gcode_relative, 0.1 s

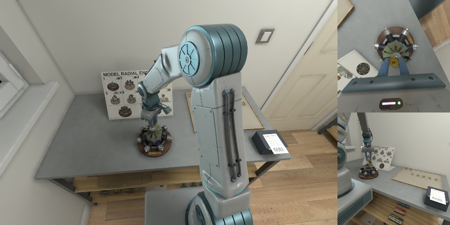R 476 179 170, 1 -1 -100, -84 54 -1, 26. Base. Head -5 48. Camera 2 144 767, 67 -6 -74, -9 -100 0

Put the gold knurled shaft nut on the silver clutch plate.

G91 G1 X-0.9 Y1.1 Z-1.0 A0.0 B0.0 C0.0 S16.5
